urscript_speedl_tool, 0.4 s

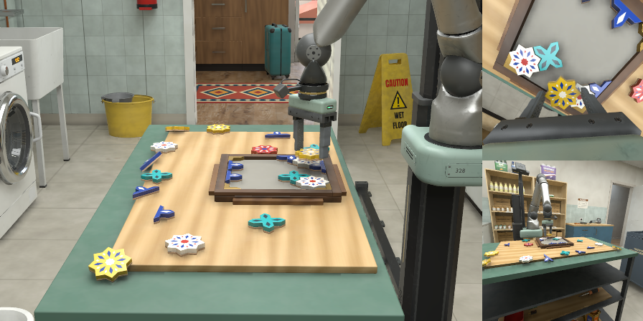R 157 447 1454, 0 100 -3, -61 2 79, 72. Camera 529, 0 31 95, 100 1 0

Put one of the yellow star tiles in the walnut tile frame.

speedl(in_tool([0.045, -0.041, 0.036, -0.06, -0.05, -0.22]), a=5)
rq_move(112)
